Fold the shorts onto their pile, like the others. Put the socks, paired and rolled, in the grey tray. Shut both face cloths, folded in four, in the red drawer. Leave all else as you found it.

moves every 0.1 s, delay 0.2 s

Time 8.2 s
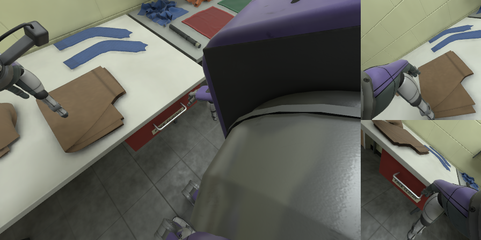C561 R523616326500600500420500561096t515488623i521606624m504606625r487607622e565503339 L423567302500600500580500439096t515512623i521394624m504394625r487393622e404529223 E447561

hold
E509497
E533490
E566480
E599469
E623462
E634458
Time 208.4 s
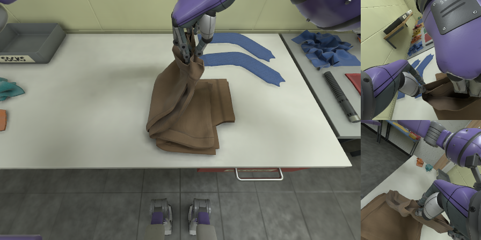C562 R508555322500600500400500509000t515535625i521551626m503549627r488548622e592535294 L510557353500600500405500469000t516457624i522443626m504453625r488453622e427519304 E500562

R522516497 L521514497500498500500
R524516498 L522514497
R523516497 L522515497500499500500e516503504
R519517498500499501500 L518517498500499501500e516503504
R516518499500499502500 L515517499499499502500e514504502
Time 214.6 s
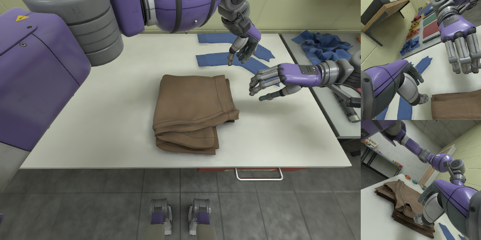C562 R563585319447585507416447512034t515523624i521572625m504571625r487572622e622547247 L549580352496600498408496462034t515478624i521429625m504428625r488428622e466528307 E500562

R518483504497512492500 L477484499501494498500
R517488507497514494500i500502500 L462491498500492499500e458487501
R515491509496514495500 L454495498500491500500e453489498
R515492509495514495500 L453495498500491500500e454492495
R516492509495514495500 L453495498499491500500e455494492
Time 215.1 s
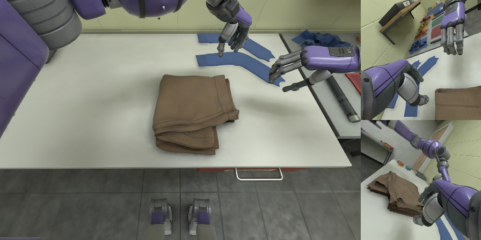C562 R574576322464593512414462535039t515520624i521574625m504574625r487575622e626532239 L537571352500600500412500452039t515480624i521426625m504425625r488425622e451522308 E500562

R516492509496514495500 L453495498499491500500e458493490
R516492509496514495500 L453496497499491501500
R515492509496514495500 L454494497500491501500
R515493509496514495500 L455495497500491500500
R516492510496514495500 L454495498500491500500
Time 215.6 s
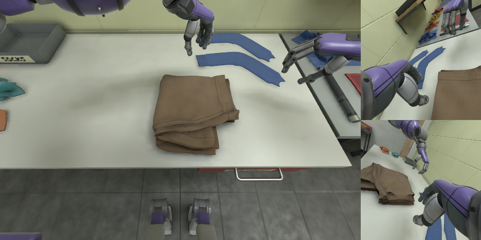C562 R583571327476596512424474559039t515520624i521574625m504574625r487575622e627527237 L512568351500600500422500437040t515480624i521426625m504425625r488425622e427518304 E500562

R516491510495514495500 L453495498499491500500e467496481
R516492510495514495500 L453495498499491501500e468495479
R515492509496514495500 L454495498500492501500e470497478
R516492509496514495500 L454495498500492500500e470500476
R516492509495514494500 L453495498500491500500e472499475
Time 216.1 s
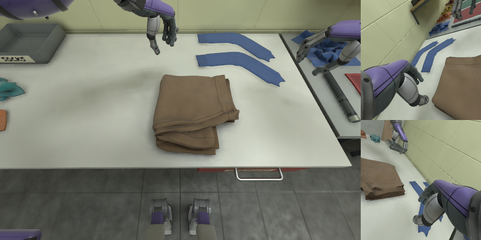C562 R592567332487599508440486579039t515520624i521574625m504574625r487575622e627527237 L487566349500600500434500425040t515480624i521426625m504425625r488425622e408517294 E500562

R516492510495514494500 L453495498499491500500
R516492510496514495500 L454495498499491500500
R514494509496513496500 L458496497500492501500
R509495506497508497500 L473497498500495501500
R503498502499503498500
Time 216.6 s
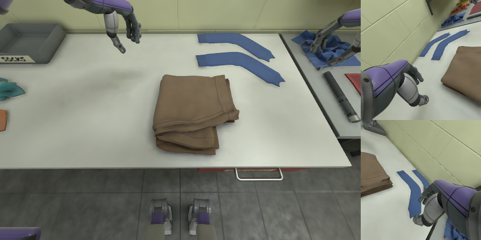C562 R601563336498600502462497592039t515520624i521574625m504574625r487575622e626530242 L462563348501600500447500415040t515480624i521426625m504425625r488425622e393517280 E500562

hold
hold
hold
hold
B500499500
B501496500
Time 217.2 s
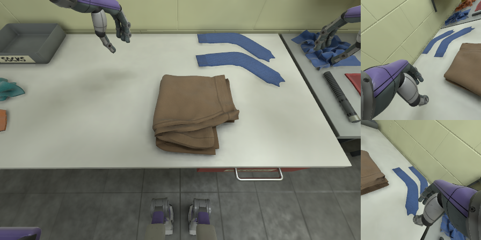C562 R602562337500600500467500594039t515520624i521574625m504574625r487575622e625532244 L458563348500600500449500414040t515480624i521426625m504425625r488425622e390518277 E500562

B501491500
B502486500
L501500500500499500500 B503481500
B503478500
B503474500
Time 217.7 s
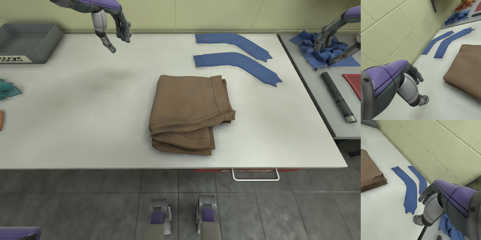C562 R603562337500600500467500594039t515520624i521574625m504574625r487575622e625532244 L458563348500600500449500414040t515480624i521426625m504425625r488425622e389518277 E500562

B504470501
B505467501
B505466500
B505465500
B505463500
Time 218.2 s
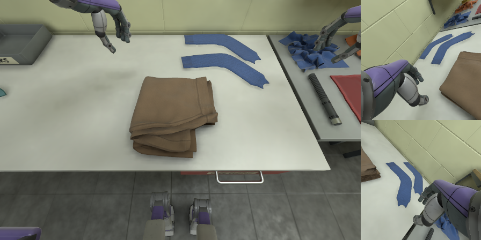C562 R602562337500600500466500594039t515520624i521574625m504574625r487575622e623532244 L457563348500600500450500413040t515480624i521426625m504425625r488425622e388518276 E500562

B505462500
B505462500
B506463501
B505464501
L499500500 B505466500
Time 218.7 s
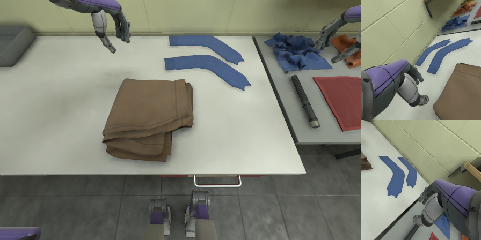C562 R602563337500600500466500594039t515520624i521574625m504574625r487575622e623532244 L457563348500600500450500413040t515480624i521426625m504425625r488425622e388518276 E500562

B504469500
B504472500
B504475500
B503479500
B502484501
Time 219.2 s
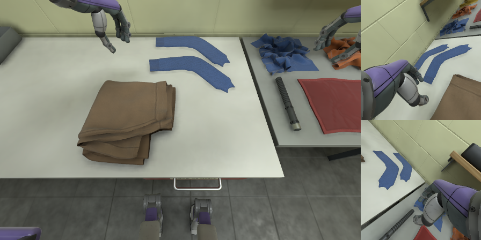C562 R602562337500600500466500594039t515520624i521574625m504574625r487575622e624532244 L458563348500600500450500413040t515480624i521426625m504425625r488425622e389518276 E500562

B502487501
B501492500
hold
hold
hold
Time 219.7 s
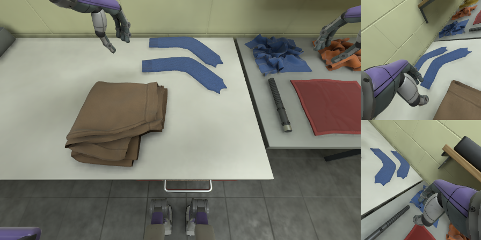C562 R602563337500600500466500594039t515520624i521574625m504574625r487575622e625532244 L457563348500600500450500413040t515480624i521426625m504425625r488425622e389518276 E500562

hold
hold
R486506511500498500500
R472511522500495500500
R466513528501494500500
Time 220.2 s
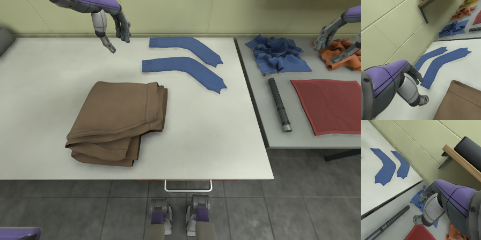C562 R602563338500600500466500594039t515520624i521574625m504574625r487575622e625532244 L458563348500600500450500413040t515480624i521426625m504425625r488425622e390518276 E500562

R467513528501494500500
R466513527501494501500
R466513527501494501500
R467514527501494500500
R467514527501494500500
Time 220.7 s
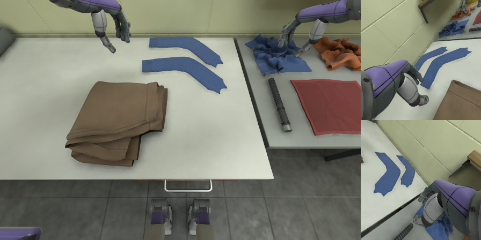C562 R584570352499600501456499590039t515520624i521574625m504574625r487575622e618543262 L458563348500600500450500413040t515480624i521426625m504425625r488425622e390518277 E500562

R466514528501494500500
R466513528501494501500
R467513527501494501500
R467513526501494500500
R466513527501494500500
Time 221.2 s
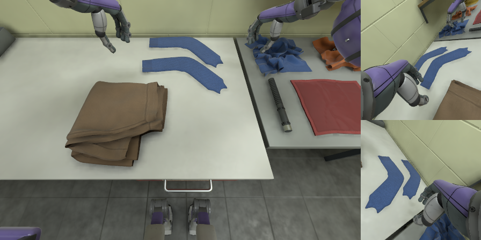C562 R566577367498600502446498584039t515520624i521574625m504574625r487575622e605550278 L458563348500600500450500413040t515480624i521426625m504425625r488425622e390518276 E500562

R468514526501495500500
R475519519501496500500e477502515
R484524511e486505507
R489527507501499501500
R488528507501498501500
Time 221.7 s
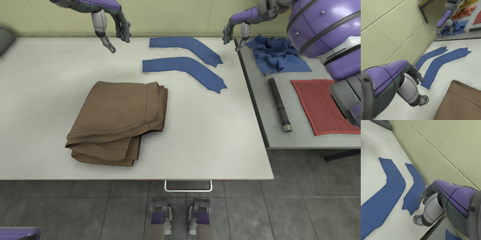C562 R551586379498600502438497579040t515520624i521574625m504574625r487575622e589551291 L458563348500600500450500413040t515480624i521426625m504425625r488425622e390518276 E500562

R488527508
R488527507501499500500
R493522504
R498517501
R501514500
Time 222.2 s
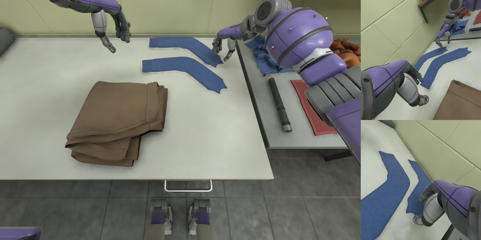C562 R545600383497600503436496577040t515520624i521574625m504574625r487575622e582556293 L458563348500600500450500413040t515480624i521426625m504425625r488425622e390518276 E500562

R500514500
R499512500
R500509500
R500507500
R500506500
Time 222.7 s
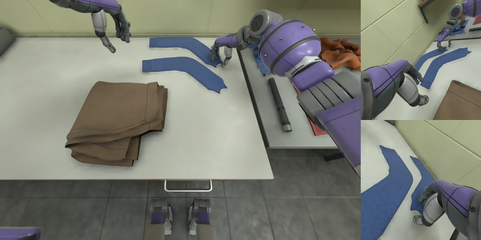C562 R544608383497600503437495577040t515520624i521574625m504574625r487575622e579559293 L458563348500600500450500413040t515480624i521426625m504425625r488425622e390518276 E500562

R500504500
hold
hold
R500502501501500501500t500505500i500495500m500495500r500494500
R499502502
R499502502501500501500i500495500r500494500
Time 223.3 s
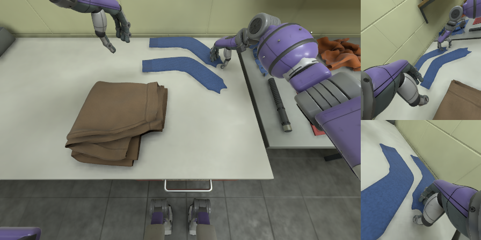C562 R544609384497600504437495577040t515520624i521574625m504574625r487575622e578560293 L458563348500600500450500413040t515480624i521426625m504425625r488425622e390518277 E500562

R498502502t500505500i500495500m500495500r500494500
R498502502501500501500t500504500i500495500r500494500
R498502502t500505500i500495500m500495500r500494500
R498502501501500501500t500505500i500495500m500495500r500494500
R497503502t500505500i500495500m500495500r500494500
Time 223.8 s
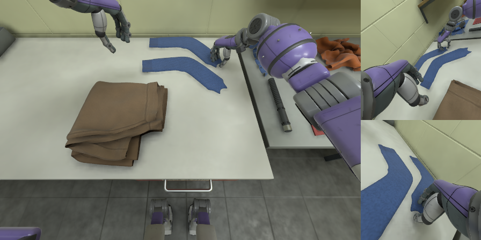C562 R544609385495600505437493577026t515524625i521565625m504566625r487564622e578560293 L458563348500600500450500413040t515480624i521426625m504425625r488425622e390518277 E500562

R498503502501500501500t500505500i500495500m500495500r500494500
R498503502t500506500i500495500m500495500r500494500
R498503502502500501500t500506500i500495500m500495500r500494500
R498503502t500506500i500494500m500495500r500494499
Rt500506500i500494500m500495500r500494499
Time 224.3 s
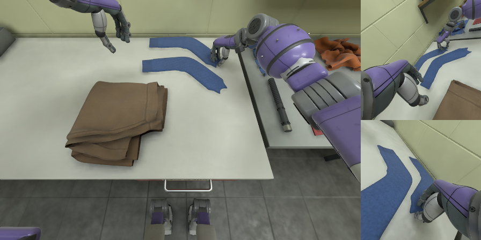C562 R543609386494600507437491577013t515530625i521558626m504558625r487555622e577560294 L458562348500600500450500413040t515480624i521426625m504425625r488425622e390518277 E500562

Rt500507500i500494500m500495500r500495500
Rt500507500i500494499m500495500
Rt500507500i500494499m500495500
Rt500508499m500495500
Rt500508499
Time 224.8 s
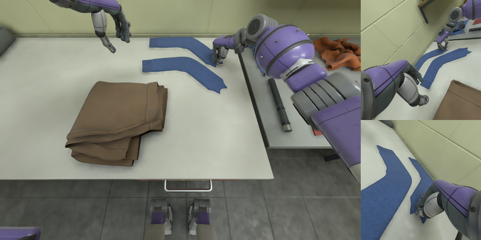C562 R542609386494599508437490577000t515538625i521550626m504551626r487548622e577560293 L458562348500600500450500413040t515480624i521426625m504425625r488425622e390518277 E500562

R500502500t501512496i499495498m500498498
R500497500t503526488i498486494m501494496
R500490500t506538478i497478489m501490493
R500485500t506539476i496475487m501488493
R500484499t506536478i495476488
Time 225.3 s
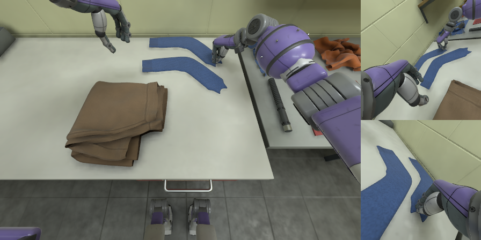C562 R542608386494599508437490577000t515545624i523550626m505548625r487547622e577560293 L458563348500600500450500413040t515480624i521426625m504425625r488425622e390518276 E500562

R497481495499499500500
R495477491498499499500
R495476489497499498500t502496502i499502501m500502501r500504500
R494476489497499497500
R494477489497498497500t502497501m500502500e507488502
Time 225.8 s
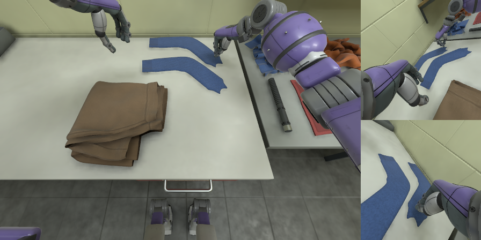C562 R541598383495600506436492577000t513547623i522548625m504548625r487547622e580558293 L458562348500600500450500413040t515480624i521426625m504425625r488425622e390518276 E500562

R494476489497498498500t502500500
R494476489497499498500t502504499i500497499m500500499
R494477488497499498500t502506498
R496488483498498499500t501502499i500499499
R498499479t501500499i500500499m500501500
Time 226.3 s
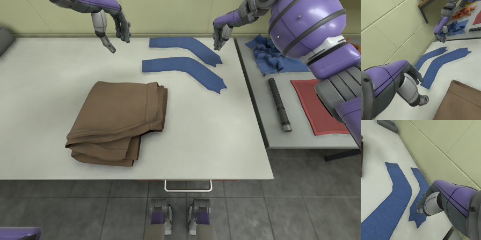C562 R538585377499600501434499575000t514544624i521551626m504550625r487551622e584552294 L458563348500600500450500413040t515480624i521426625m504425625r488425622e390518276 E500562

R499506477500498500500
R498507477
R498506477499498500500t501502499
R499506477m500499500
R499506477500498500500i501502500
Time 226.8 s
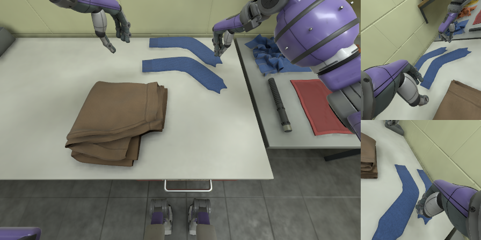C562 R537585366500600501432500573000t513542624i521549625m504551625r487551622e590555289 L458563348500600500450500413040t515480624i521426625m504425625r488425622e390518276 E500562

R499507478500498500500
R502510483
R506513488
R508515491
R508515492m500499500
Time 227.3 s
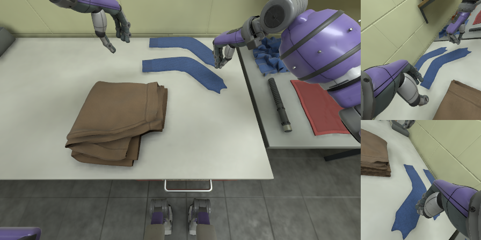C562 R537589355500600500430500571000t513542624i522549625m504551625r487551622e597558282 L458563348500600500450500413040t515480624i521426625m504425625r488425622e390518276 E500562

R507516492e509502489
R507515492t501502499
R505509495
hold
R500500500t501503499
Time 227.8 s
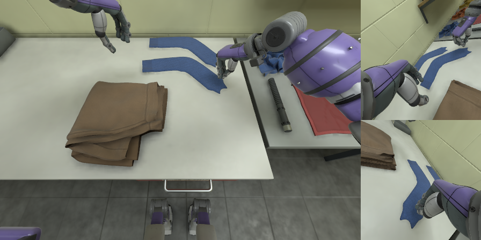C562 R541597351500600500430500571000t513542624i522548625m503550625r487551622e601560276 L458563348500600500450500413040t515480624i521426625m504425625r488425622e390518276 E500562

hold
hold
hold
hold
hold
hold
hold
hold
hold
hold
Ri501503500
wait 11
R500499513500502500500t500501499i501505501
R500498526500503500500t500493500i502511502m500507500r500508501
R499498531500504500500t500481500i502522502m500520502r500518501
R500498531500504500500t500476500i502526501m500521500r500523500
R500498530500504500500t501482500i499520499m501514499r501515499
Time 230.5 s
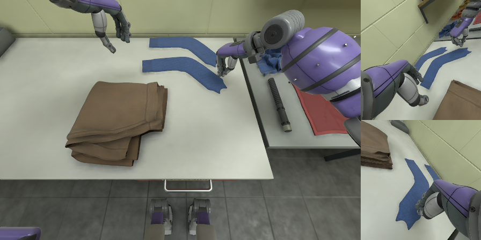C562 R541597356500600500432500573000t513540623i523550626m503551625r487553622e599560279 L458563348500600500450500413040t515480624i521426625m504425625r488425622e390518277 E500562

R500498531501504500500m501508499r500508499
R500498531501505500500t501498501i498503499r500502499
R500497531501505500500i499500499
R500497530500504500500i499499499
R500498529500504500500t501501500
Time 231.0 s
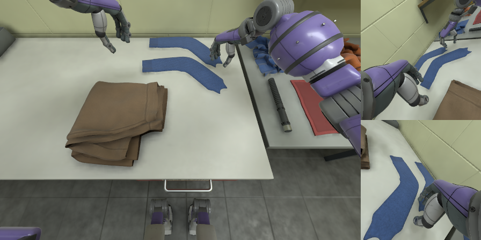C562 R541596372500600499438500578043t513517624i523576626m504573625r487575622e588558288 L458563348500600500450500413040t515480624i521426625m504425625r488425622e390518276 E500562

R498503522
R496507515501501499500t501501500i500499500
R495509511t501501500i499499500
R495509511
R495510511
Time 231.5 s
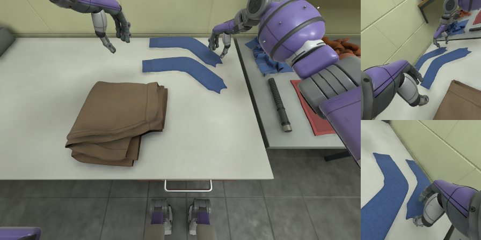C562 R540597385500600499442500581041t514518624i522575625m504574625r487575621e576553297 L458563348500600500450500413040t515480624i521426625m504425625r488425622e390518276 E500562

R495510510
R497511506
R499511502
R500512500
R500512500
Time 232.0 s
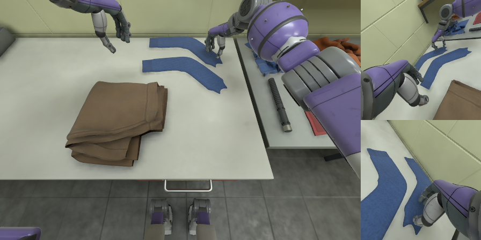C562 R538602390500600500442500581040t515519624i521574625m504574625r487575621e568552300 L458563348500600500450500413040t515480624i521426625m504425625r488425622e390518276 E500562

R500510500
R500508500
R500506500
R500506500
R500504500
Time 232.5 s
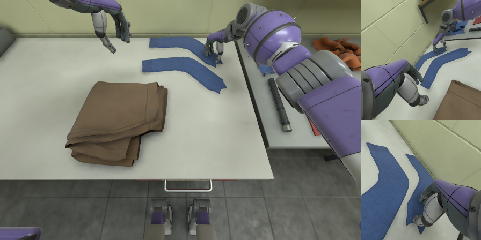C562 R538608391500600500442500581040t515519624i521574625m504574625r487575621e566553300 L458563348500600500450500413040t515480624i521426625m504425625r488425622e390518276 E500562

hold
hold
Rt500505500i500495500m500495500r500495500
hold
Ri500495500m500495500
Rt500504500i500495500m500495500r500495500
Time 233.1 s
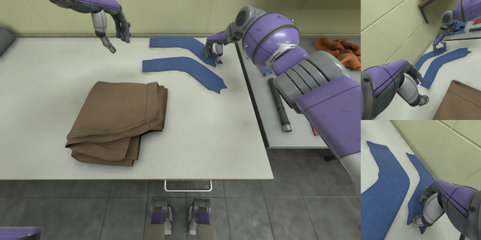C562 R538609391500600500442500581039t515520624i521573625m504573625r487574621e565554300 L458563348500600500450500413040t515480624i521426625m504425625r488425622e390518277 E500562

Rt500504500i500495500m500495500
Rt500504500i500495500m500495500r500496500
Rt500504500i500495500m500495500r500495500
Rt500504500i500495500m500495500
Rt500504500i500495500m500495500r500495500
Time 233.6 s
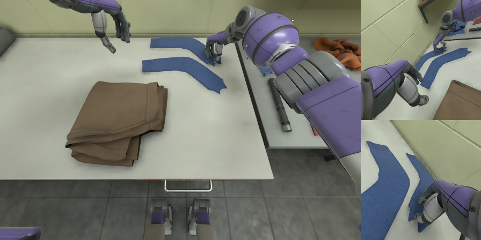C562 R538609391500600500442500581024t515526624i521565625m504565625r487566621e565554300 L458563348500600500450500413040t515480624i521426625m504425625r488425622e390518277 E500562

Rt500504500i500495500m500495500r500495500
Rt500504500i500494500m500495500r500495500
Rt500505500i500494500m500495500r500495500
Rt500505500i500494500m500495500r500495500
Rt500505500i500494500m500495500r500495500
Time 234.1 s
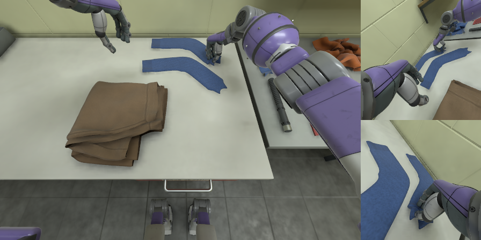C562 R538609391500600500442500581011t515532624i521558626m504557625r487559621e565554300 L458563348500600500450500413040t515480624i521426625m504425625r488425622e390518277 E500562

Rt500505500i500494499m500495500r500495500
Rt499506500i500494499m500495500r500495500
Rt500507499m500494499r500495500
Rt500511497i500493498m500497499r500496500
Rt502527489i498485493m500492496
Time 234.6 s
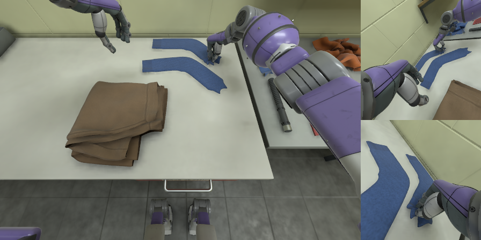C562 R538609391500600500442500581001t515536625i521551626m504551626r487551622e565554300 L458563348500600500450500413040t515480624i521426625m504425625r488425622e390518277 E500562

Rt505540479i497477488m501489493
Rt506544476i494475487m501487493
Ri493479489m502487493
Ri495477487
Rt507542476i496476487m501486492
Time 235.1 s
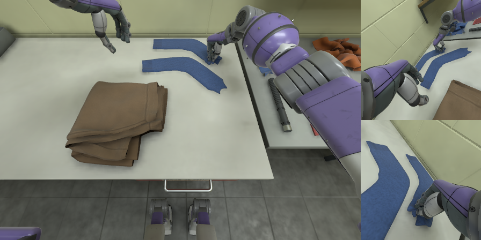C562 R538609391500600500442500581000t514539625i523548625m504549626r487547622e565554300 L458563348500600500450500413040t515480624i521426625m504425625r488425622e390518277 E500562

hold
R500499500t508542476
R500494500
R500489500
R500485501
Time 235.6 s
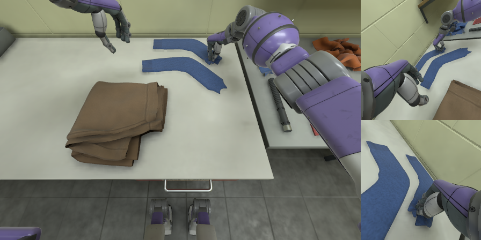C562 R538609391500600500442500581000t513539625i522549625m505550626r487547622e566554300 L458563348500600500450500413040t515480624i521426625m504425625r488425622e390518277 E500562

R499483499
R496479495500499500500
R492475491500498500500
R491473489500497500500e515495497
R491473488e515493498
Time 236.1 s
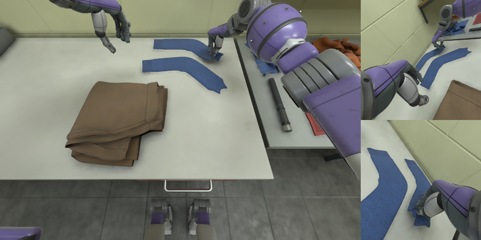C562 R537601390500600500441500581000t513539625i522549625m505550626r487547622e569553300 L458563348500600500450500413040t515480624i521426625m504425625r488425622e390518276 E500562

R491473489500498501500
R490473489500497501500
R490474489499497500500
R491478488499498500500
R495489484500498500500
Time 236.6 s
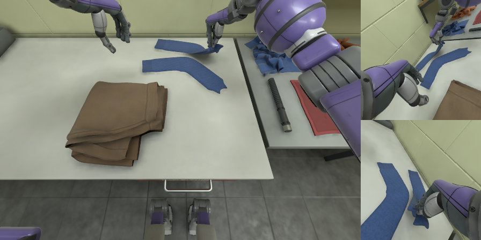C562 R532586384500600501438499578000t513539625i522549625m505550626r487547622e576550298 L458563348500600500450500413040t515480624i521426625m504425625r488425622e390518276 E500562

R498500480500497500500
R499504478
R499504478499498501500
R499505478499497500500
R498505478500497500500
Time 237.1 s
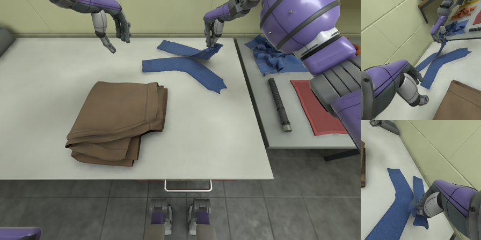C562 R529581375500600500435500576000t513539625i522549625m505550626r487547622e582551295 L458563348500600500450500413040t515480624i521426625m504425625r488425622e390518276 E500562

R498505479500498500500
R500506480499498500500
R503511485
R506515491
R508517493
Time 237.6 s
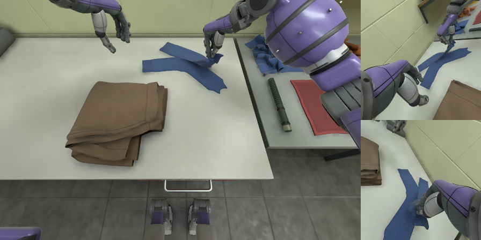C562 R529584363500600500432500573000t513539625i522549625m505550626r487547622e589556289 L458563348500600500450500413040t515480624i521426625m504425625r488425622e390518277 E500562

R508517492
R507517492
R507516494
R504509496
hold
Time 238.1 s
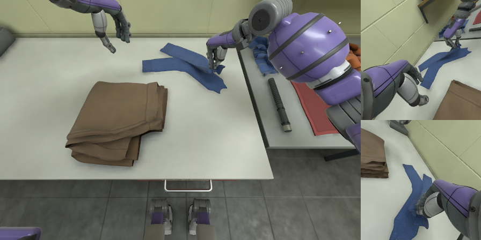C562 R532593358500600499431500573000t513539625i522549625m505550626r487547622e593560284 L458563348500600500450500413040t515480624i521426625m504425625r488425622e390518276 E500562

R500500500
hold
hold
hold
R500509500
R500517500501501500500
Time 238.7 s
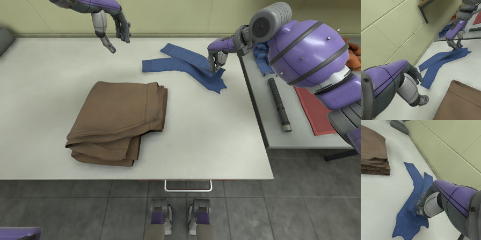C562 R533595357500600499431500573000t513539625i522549625m505550626r487547622e594561282 L458563348500600500450500413040t515480624i521426625m504425625r488425622e390518276 E500562

R500521500e501506496
R500519500500501500500
R500515500
R500511500
R500508500
